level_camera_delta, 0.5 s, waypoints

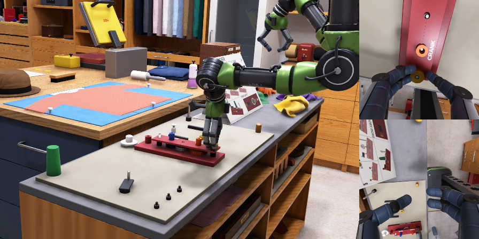R 384 156 1629, 4 100 -3, 88 -5 -47, 25, tips 0 -22 129, 12 21 131, -12 21 131. L 124 408 1213, -1 100 -2, 38 2 92, 22, tips 0 22 145, 12 -14 145, -12 -20 146. Base. Camera 480, 1 27 96, 100 -5 0

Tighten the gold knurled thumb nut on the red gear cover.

R500500500500500500501t500500500i500500500m500499500 L502501500499563500478t500473486i500517492m500523490 B500500500
